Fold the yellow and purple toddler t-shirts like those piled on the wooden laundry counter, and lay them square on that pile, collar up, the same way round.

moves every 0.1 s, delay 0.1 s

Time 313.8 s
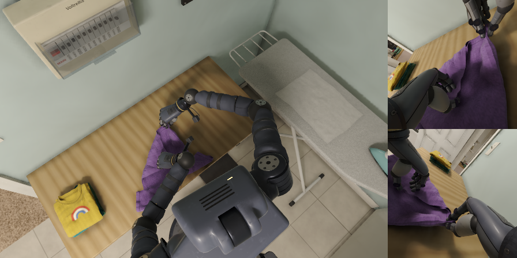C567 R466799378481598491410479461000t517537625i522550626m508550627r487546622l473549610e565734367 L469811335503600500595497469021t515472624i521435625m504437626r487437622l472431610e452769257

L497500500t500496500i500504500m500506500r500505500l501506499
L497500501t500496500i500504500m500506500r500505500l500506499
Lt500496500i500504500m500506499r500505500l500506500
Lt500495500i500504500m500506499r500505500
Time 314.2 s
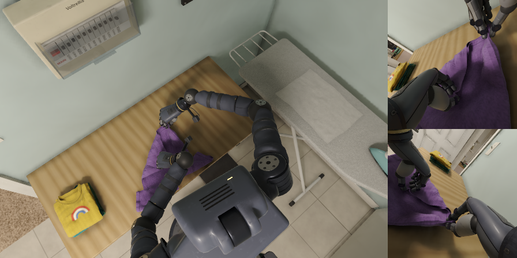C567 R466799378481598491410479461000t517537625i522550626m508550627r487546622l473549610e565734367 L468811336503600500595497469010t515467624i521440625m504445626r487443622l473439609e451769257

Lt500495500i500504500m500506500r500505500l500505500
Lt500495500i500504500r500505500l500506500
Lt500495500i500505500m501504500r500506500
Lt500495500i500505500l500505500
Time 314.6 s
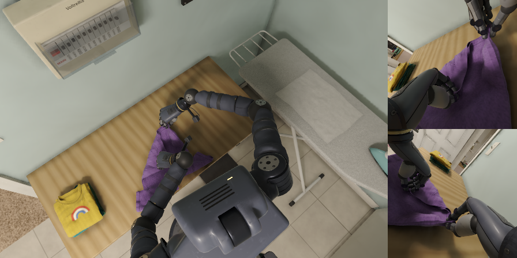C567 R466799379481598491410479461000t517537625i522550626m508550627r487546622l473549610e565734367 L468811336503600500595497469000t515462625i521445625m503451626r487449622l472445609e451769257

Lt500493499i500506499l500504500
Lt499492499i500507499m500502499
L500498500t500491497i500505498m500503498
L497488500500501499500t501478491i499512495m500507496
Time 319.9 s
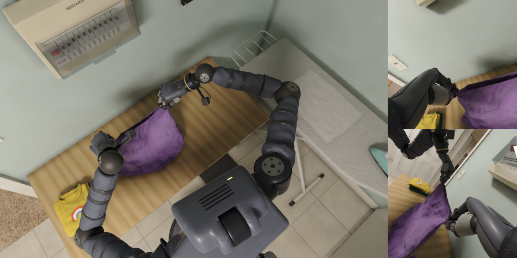C567 R471733371466594490410465474000t517537625i522550626m508550627r487546622l473549610e585708372 L422733333505597525576513437000t516454623i523448626m507454625r487453622l472451609e410744251

R512465487498502503500 L511466486506505501500e489484502
R512466485499502503500 L512466484506505501500e482475497
R513465483499502504500 L512466483505504501500e479469495
R513465482499502504500 L512466482505504501500e480466495
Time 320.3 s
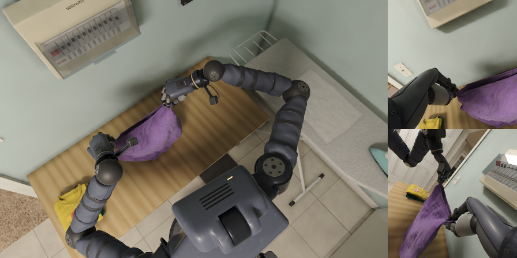C567 R476718366461592490411460477000t517537625i522550626m508550627r487546622l473549610e591704370 L427718327505594533572520433000t516454623i523448626m507454625r487453622l472451609e405737252

R513468484499502503500 L513468483505504500500e482467494
R509481490 L509480489503503500500e489479496
R503493497 L503493497501501500500e496492498
hold
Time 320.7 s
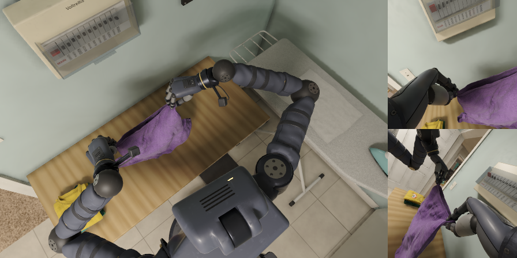C567 R481708360458590490412456480000t517537625i522550626m508550627r487546622l473549610e597699368 L432708321506592539568525431000t516454623i523448626m507454625r487453622l472451609e398724250

hold
hold
hold
R501500499
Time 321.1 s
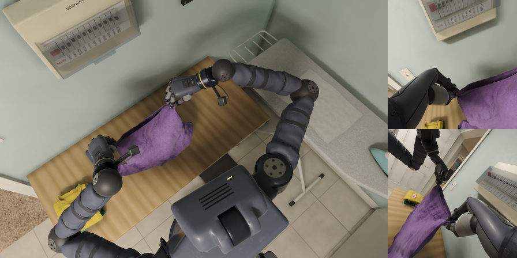C567 R480708360458590490412457480000t517537625i522550626m508550627r487546622l473549610e596699368 L431708322506592539569524431000t516454623i523448626m507454625r487453622l472451609e398723250

hold
L500499500
hold
hold
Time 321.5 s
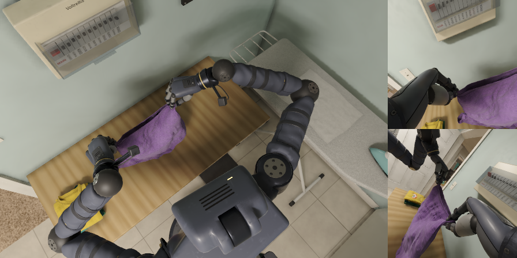C567 R480708360458590490412457480000t517537625i522550626m508550627r487546622l473549610e596699368 L431708322506592538569524431000t516454623i523448626m507454625r487453622l472451609e398723250

hold
hold
hold
hold
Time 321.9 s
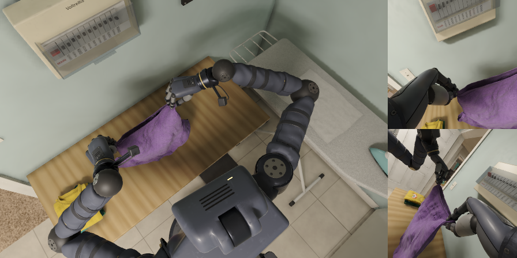C567 R480708360458590490412457480000t517537625i522550626m508550627r487546622l473549610e596699368 L431707322506592539569524431000t516454623i523448626m507454625r487453622l472451609e398723250

hold
hold
hold
hold
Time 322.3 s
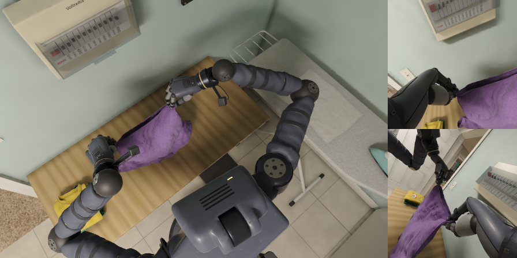C567 R480708360458590490412457480000t517537625i522550626m508550627r487546622l473549610e596699368 L431707322506592539569524431000t516454623i523448626m507454625r487453622l472451609e398723250

hold
hold
hold
hold
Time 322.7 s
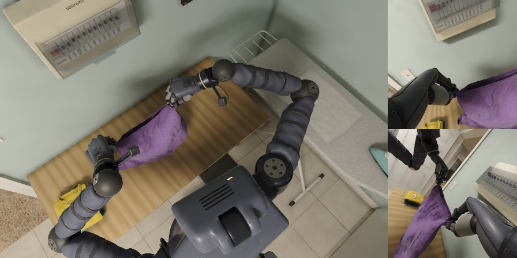C567 R480708360458590490412457480000t517537625i522550626m508550627r487546622l473549610e596699368 L431707322506592539569524431000t516454623i523448626m507454625r487453622l472451609e398723250

hold
hold
hold
hold
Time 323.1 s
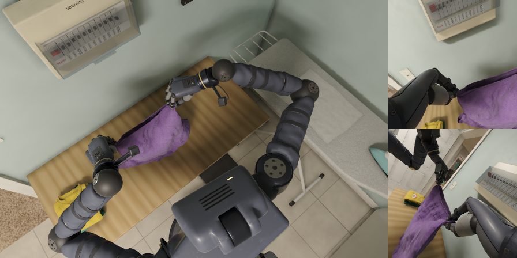C567 R480708360458590490412457480000t517537625i522550626m508550627r487546622l473549610e596699368 L431707322506592539569524431000t516454623i523448626m507454625r487453622l472451609e398723250

hold
hold
hold
hold
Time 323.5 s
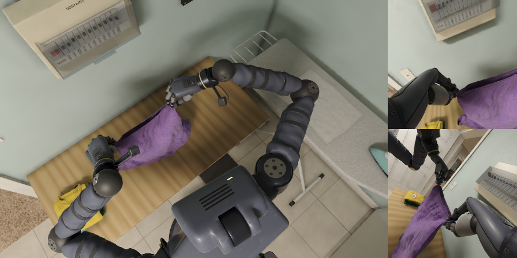C567 R480708360458590490412457480000t517537625i522550626m508550627r487546622l473549610e596699368 L431707322506592539569524431000t516454623i523448626m507454625r487453622l472451609e398723250

hold
hold
hold
hold
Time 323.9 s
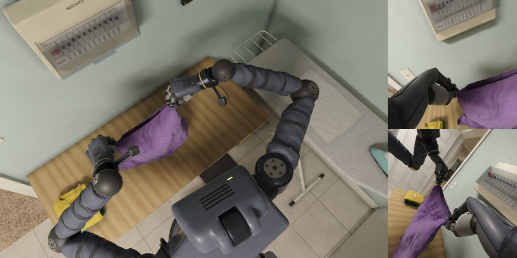C567 R480708360458590490412457480000t517537625i522550626m508550627r487546622l473549610e596699368 L431707322506592539569524431000t516454623i523448626m507454625r487453622l472451609e398723250

hold
hold
hold
hold
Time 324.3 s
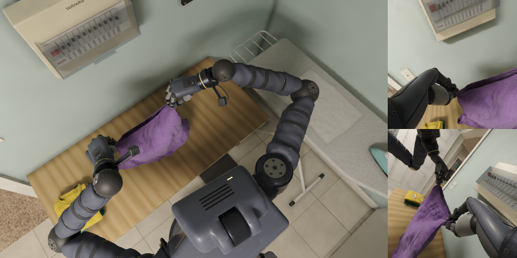C567 R480708360458590490412457480000t517537625i522550626m508550627r487546622l473549610e596699368 L431707322506592539569524431000t516454623i523448626m507454625r487453622l472451609e398723250

hold
hold
B496500500
B485500500
B471500500
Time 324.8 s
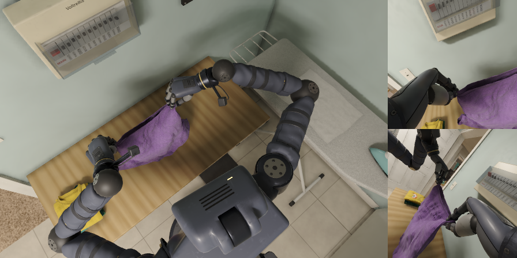C567 R481708360458590490412457480000t517537625i522550626m508550627r487546622l473549610e597699367 L432708321506592538569524431000t516454623i523448626m507454625r487453622l472451609e398723249

L504498495 B458500500
B448500500
B441500500
B440500500
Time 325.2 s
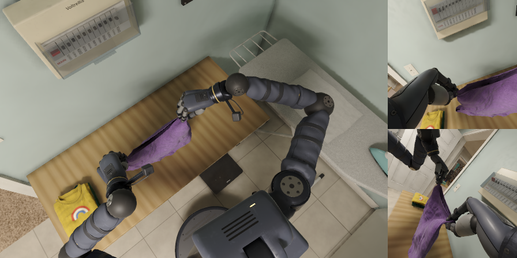C567 R493708344458590490412457480000t517537625i522550626m508550627r487546622l473549610e607699354 L444708306506592538569524431000t516454623i523448626m507454625r487453622l472451609e408723236

B442500500
B448500500
B458500500
B470500500
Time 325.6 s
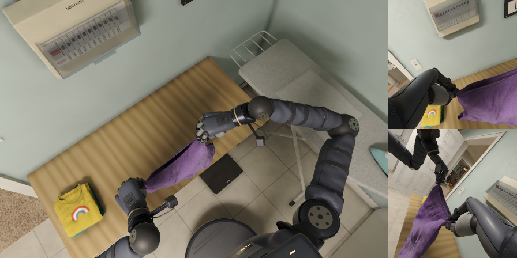C567 R508707325458590490412456480000t517537625i522550626m508550627r487546622l473549610e623699335 L459707286506592539569524431000t516454623i523448626m507454625r487453622l472451609e424723217

B484500500
hold
hold
hold
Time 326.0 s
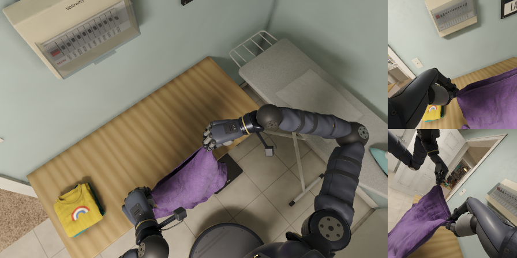C567 R512707320458590490412456480000t517537625i522550626m508550627r487546622l473549610e628699328 L463707282506592539569524432000t516454623i523448626m507454625r487453622l472451609e429723210

hold
hold
hold
hold
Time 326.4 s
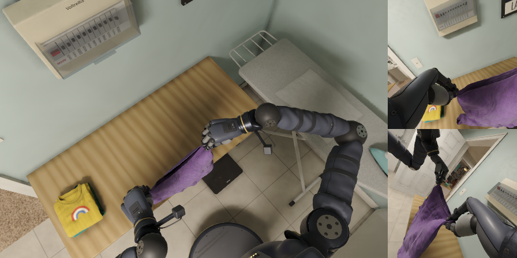C567 R512708321458590490412456480000t517537625i522550626m508550627r487546622l473549610e628699329 L463707282506592539569524431000t516454623i523448626m507454625r487453622l472451609e429723211

hold
hold
hold
hold
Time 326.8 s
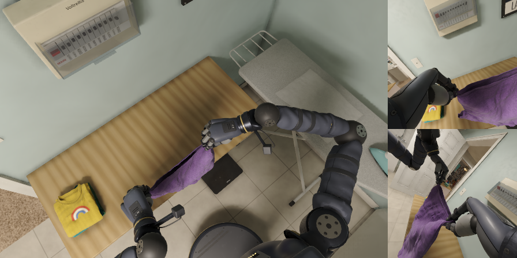C567 R511708321458590490412457480000t517537625i522550626m508550627r487546622l473549610e628699328 L463708283506592538569524431000t516454623i523448626m507454625r487453622l472451609e429723211

hold
hold
hold
hold
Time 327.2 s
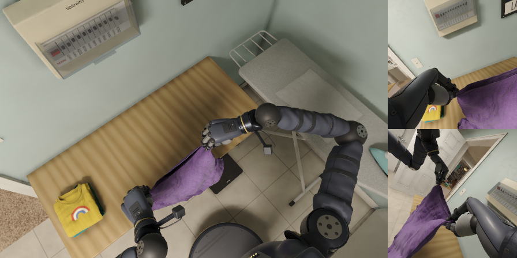C567 R512708321458590490412457480000t517537625i522550626m508550627r487546622l473549610e628699328 L463708282506592539569524431000t516454623i523448626m507454625r487453622l472451609e429723211

hold
hold
hold
hold
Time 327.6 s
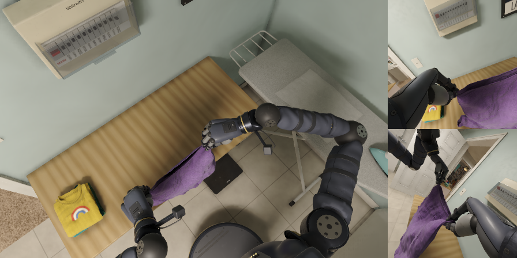C567 R512708321458590490412457480000t517537625i522550626m508550627r487546622l473549610e628699328 L463708282506592539569524431000t516454623i523448626m507454625r487453622l472451609e429723211

hold
hold
hold
hold
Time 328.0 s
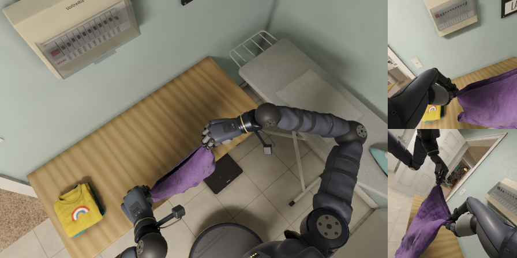C567 R512708321458590490412457480000t517537625i522550626m508550627r487546622l473549610e628699328 L463708282506592539569524431000t516454623i523448626m507454625r487453622l472451609e429723211

hold
hold
hold
hold
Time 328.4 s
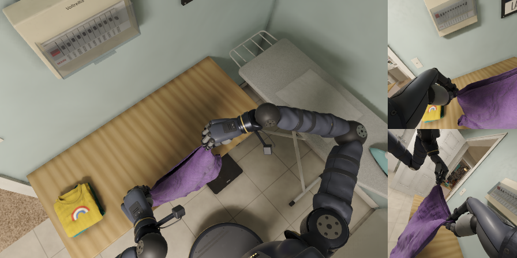C567 R512708321458590490412457480000t517537625i522550626m508550627r487546622l473549610e628699328 L463708282506592539569524431000t516454623i523448626m507454625r487453622l472451609e429723211

hold
hold
hold
hold
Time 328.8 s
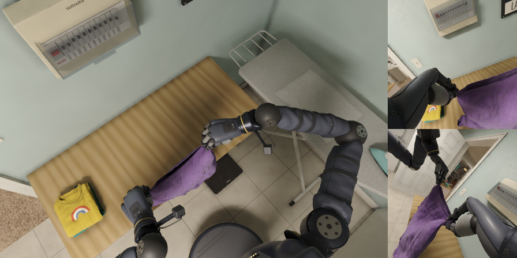C567 R512708321458590490412457480000t517537625i522550626m508550627r487546622l473549610e628699328 L463708282506592539569524431000t516454623i523448626m507454625r487453622l472451609e429723211

hold
hold
hold
hold
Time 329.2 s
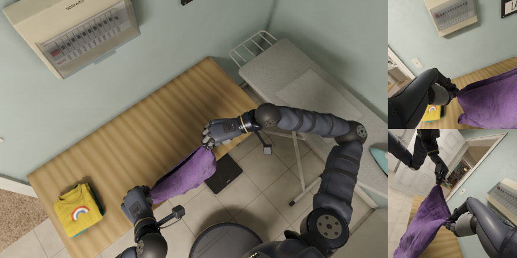C567 R512708321458590490412457480000t517537625i522550626m508550627r487546622l473549610e628699328 L463708282506592539569524431000t516454623i523448626m507454625r487453622l472451609e429723211

hold
hold
hold
hold
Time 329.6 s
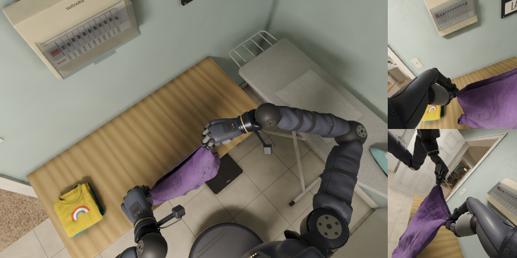C567 R512708321458590490412457480000t517537625i522550626m508550627r487546622l473549610e628699328 L463708282506592539569524431000t516454623i523448626m507454625r487453622l472451609e429723211

hold
hold
hold
hold
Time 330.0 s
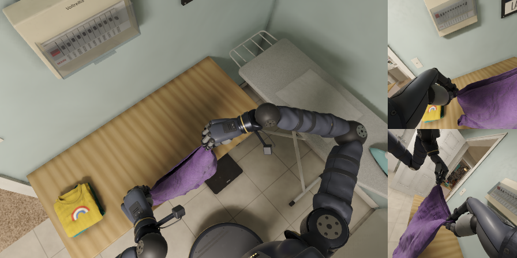C567 R512708321458590490412457480000t517537625i522550626m508550627r487546622l473549610e628699328 L463708282506592539569524431000t516454623i523448626m507454625r487453622l472451609e429723211

hold
hold
hold
hold
hold
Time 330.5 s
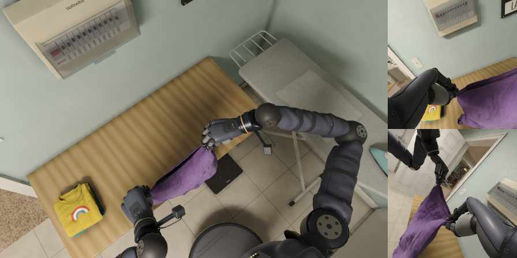C567 R512708321458590490412457480000t517537625i522550626m508550627r487546622l473549610e628699328 L463708282506592539569524431000t516454623i523448626m507454625r487453622l472451609e429723211

hold
hold
R505515504500500499500 L504515504498500499500e498498495
R509530507500499498500 L508530508496499499500e495495490
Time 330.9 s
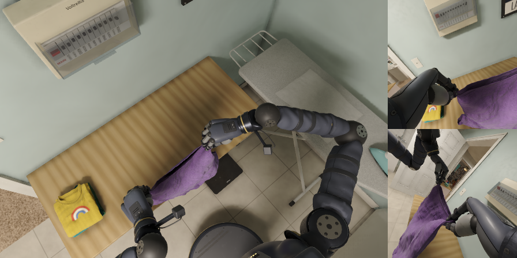C567 R512708321458590490412457480000t517537625i522550626m508550627r487546622l473549610e628699328 L463708283506592538569524431000t516454623i523448626m507454625r487453622l472451609e429723211

R510535509501499498500 L510534509495498499500e494493492
R509532509501499498500 L509531508495499498500e496493495
R507530507501499498500 L506529507495499498500e499500498
R505527506500499498500 L504527506495498498500e503506502
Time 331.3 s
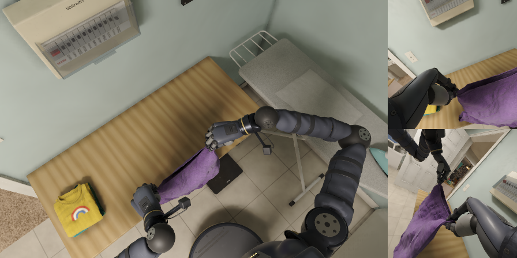C567 R516723325461591490411460478000t517537625i522550626m508550627r487546622l473549610e632702326 L467723286508595531570517431000t516454623i523448626m507454625r487453622l472451609e427721208

R503523505500499498500 L502524506495499498500
R501520504501499497500 L500521505495499498500
R497518505500498497500 L497517506496498499500
R493515508499498498500 L494515508497498500500
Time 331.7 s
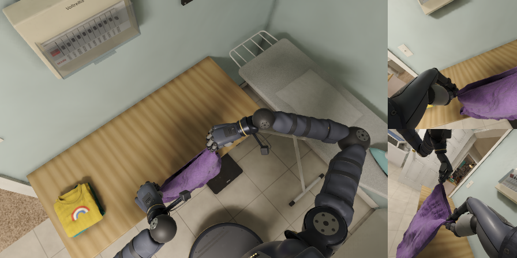C567 R517733327464593490410463476000t517537625i522550626m508550627r487546622l473549610e633704325 L467733288510597524572510432000t516454623i523448626m507454625r487453622l472451609e428724208

R488512512498497499500 L489512511497498500500
R484510515498497498500 L485510515497497500500
R481509518498497498500 L482510518497497500500
R480510519499497498500 L480510519497498500500
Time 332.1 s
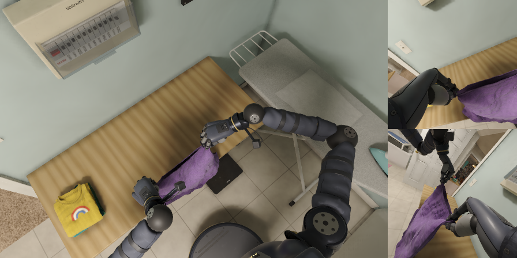C567 R511738332467593486410465473000t517537625i522550626m508550627r487546622l473549610e626708328 L462738294509598520575507434000t516454623i523448626m507454625r487453622l472451609e430726210

R480511518499497499500 L480510518497498500500
R481511517499497499500 L481511517497497500500
R482513516499497498500 L482513517497497500500
R483514516499498498500e474505506 L483514516497497500500e502499506
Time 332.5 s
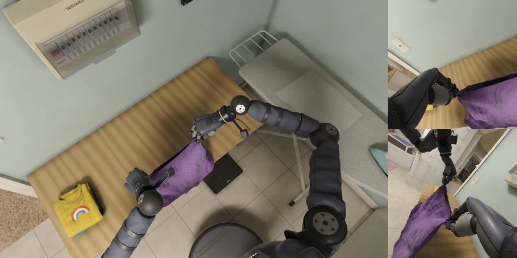C567 R503743340470594482411466470000t517537625i522550625m508550627r487546622l473549610e613713332 L454743301509598515577503437000t516454623i523448626m507454625r487453622l472451609e431726212

R483516516499498498500e474505505 L483516515498497500500e502499506
R483517515499498499500e474507503 L483517515498497500500
R482518514499498499500e472508502 L482518515498497499500
R482519515499498499500e470507501 L482519515498497500500e507508508
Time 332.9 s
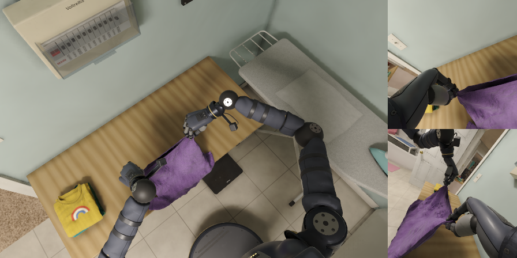C567 R496750346473594479411467467000t517537625i522550625m508550627r487546622l473549610e602716334 L446750308509599512580500440000t516454623i523448626m507454625r487453622l472451609e432726215

R482520515499497498500 L482521515498497500500e509510509
R482521515499498498500 L482521515498497500500e508507509
R481522515499498499500t503536482 L482521516498497500500e507503510
R483521514499498499500 L483521514498498500500e506501510
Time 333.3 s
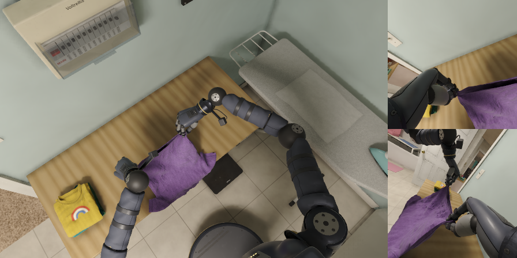C567 R488759353476594476412469465000t517537625i522550625m508550627r487546622l473549610e587719334 L438759315509599508583498444000t516454623i523448626m507454625r487453622l472451609e435729219

R489513509 L489513508499499500500
L496504502
hold
hold
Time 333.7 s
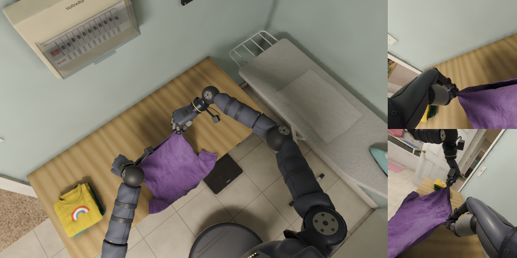C567 R484764356477594475412469464000t516538625i522550625m508550627r487546622l473549610e577720333 L434764318509599507583496445000t516454623i523448626m507455625r487453622l472451609e436729221

hold
hold
L499501501
R500501500 L499501501
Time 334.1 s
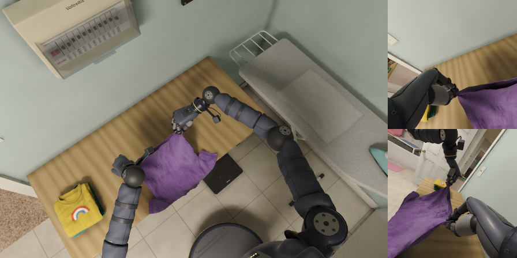C567 R484764356477594475412469464000t516538625i522550625m508550627r487546622l473549610e577720333 L434764318509599507583497445000t516454623i523448626m507455625r487453622l472451609e436729221

hold
hold
hold
hold
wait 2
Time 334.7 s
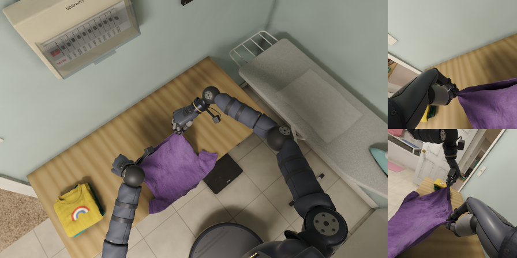C567 R484764356477594475412469464000t516538625i522550625m508550627r487546622l473549610e577720333 L434764318509599507583497445000t516454623i523448626m507455625r487453622l472451609e437729222

R501499499 L501499499 B501500500
R502499498 L502499498 B502500500
R502500497 L502500497 B503500500
R503501497 L502501496 B505500500
R504500496 L503500495 B506500500
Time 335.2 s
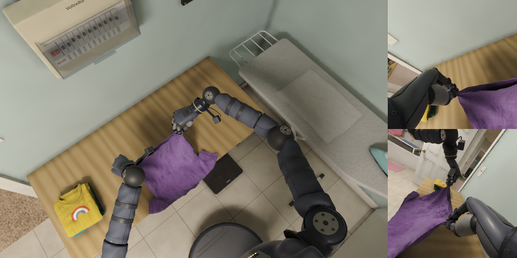C567 R484764356477594475412469464000t516538625i522550625m508550627r487546622l473549610e578720333 L434764318509599507583497445000t516454623i523448626m507455625r487453622l472451609e436729222

R504500495 L504500495 B507500500
R504500494 L505500494 B508500500
R506499493 L506500492 B509500500
R507500492 L506500492 B510500500
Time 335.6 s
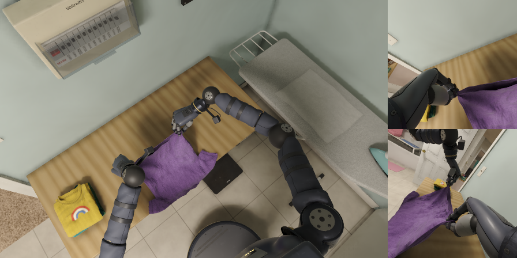C567 R484764356477594475412469464000t516538625i522550625m508550627r487546622l473549610e579721336 L434764318509599507583497445000t516454623i523448626m507455625r487453622l472451609e434730222

R507500491 L507500492 B511500500
R507500491 L508500491499500500500 B512500500
R508500490 L508500490 B513500500
R509500489 L508500489 B514500500
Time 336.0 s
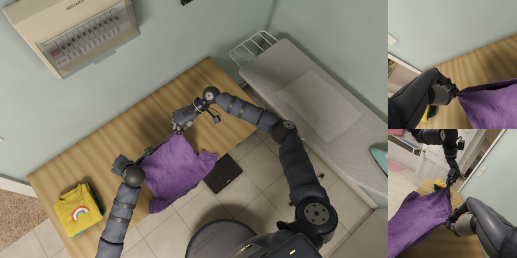C567 R484764356477594475412469464000t516538625i522550625m508550627r487546622l473549610e582722340 L434764318509599507583497445000t516454623i523448626m507455625r487453622l472451609e430731224

R509500488 L508500488 B515500500
R509500488 L509500488 B515500500
R509500488 L510500488 B516500500
R510500488 L510500488 B516500500
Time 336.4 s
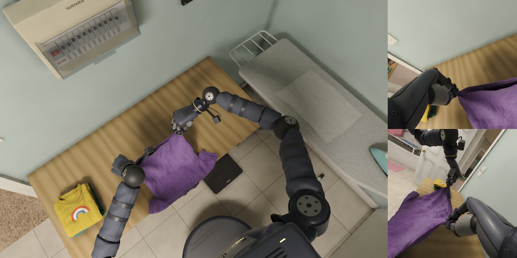C567 R484764356477594475412469464000t516538625i522550625m508550627r487546622l473549610e585722344 L434764318509599507583497445000t516454623i523448626m507455625r487453622l472451609e426733225

R510500488e515497500 L510500488 B516500500
R510500487 L510500487e497501492 B517500500
R510499486 L510500486e497500492 B517500500
R511500487 L510500487 B517500500
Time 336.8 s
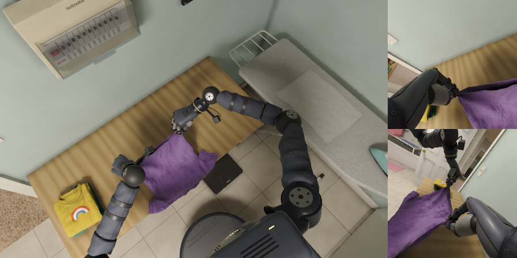C567 R484764356477594475412469464000t516538625i522550625m508550627r487546622l473549610e587722350 L434764318509599507583497445000t516454623i523448626m507455625r487453622l472451609e420734228

R511500487 L511500487 B517500500
R511500487 L511499487 B517500499
R510500487 L510500487 B517500499
R510500487 L510500487 B517500500
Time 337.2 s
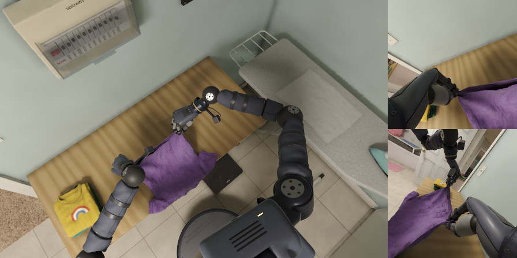C567 R484764356477594475412469464000t516538625i522550625m508550627r487546622l473549610e589721354 L434764318509599507583497445000t516454623i523448626m507455625r487453622l472451609e415735231

R510500487 L510500487 B516500500
R509500488 L509500488 B516500500
R509499488 L509500488 B515500500
R509499489 L509500488 B515500500
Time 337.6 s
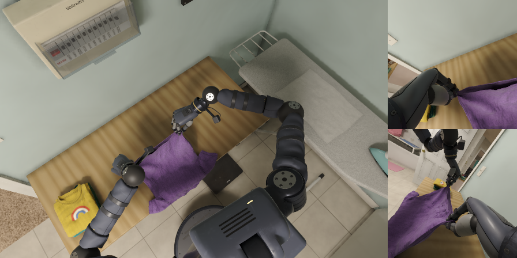C567 R484764356477594475412469464000t516538625i522550625m508550627r487546622l473549610e591721359 L434764318509599507583496445000t516454623i523448626m507455625r487453622l472451609e411737234

R509500489 L509500489 B514500500
R509500489 L508500490 B513500500
R508500490 L507500490e498499496 B512500500
R507500491 L507500491 B512500500
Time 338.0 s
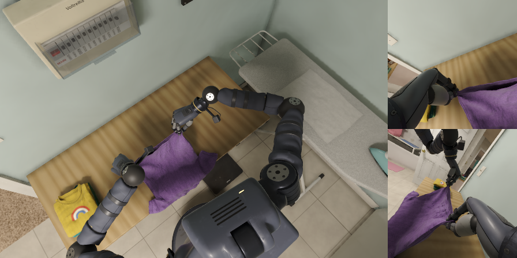C567 R484764357477594475412469464000t516538625i522550625m508550627r487546622l473549610e591720362 L434764319509599507583496445000t516454623i523448626m507455625r487453622l472451609e407738236

R506500492 L507499492 B511500500
R505500493 L506500493 B509500500
R505500493e505496499 L505500493 B508500500
R505499494e504494500 L505500493 B508500500
